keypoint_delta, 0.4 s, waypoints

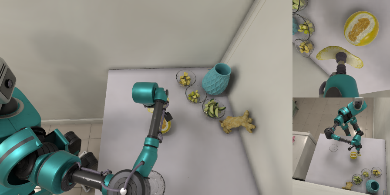R 56 621 321, 35 92 19, -56 37 -74, 0. Camera 737, 0 86 51, 100 0 0

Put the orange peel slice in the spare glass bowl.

R473511369525495464520495469
